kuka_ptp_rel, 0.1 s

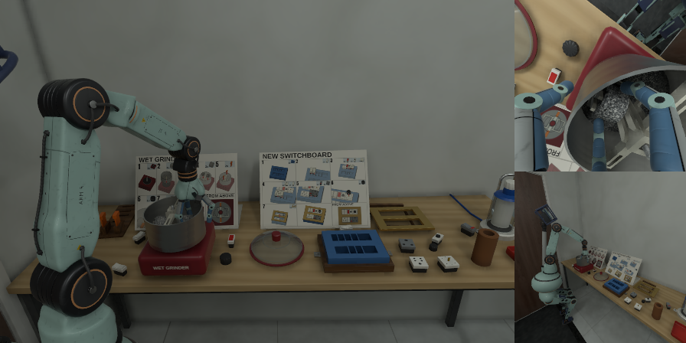R joints 17 3 116 6 52 -120, 363 -102 157, -1 3 -100, -17 98 3, 77, tips 0 -52 147, 39 20 148, -40 19 149. Torso joints 161. Base. Camera -480 -523 724, 89 21 -41, 20 -98 -5

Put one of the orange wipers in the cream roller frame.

PTP_REL {A1 0.12, A2 -1.01, A3 -1.11, A4 -0.12, A5 2.13, A6 0.12}
GRIP(80.7)
SET_thumb({thumb_x 0.0, thumb_y 2.4, thumb_z 0.0})
SET_index({index_x -1.1, index_y -0.3, index_z -0.6})
SET_middle({middle_x 1.9, middle_y -0.3, middle_z -0.6})
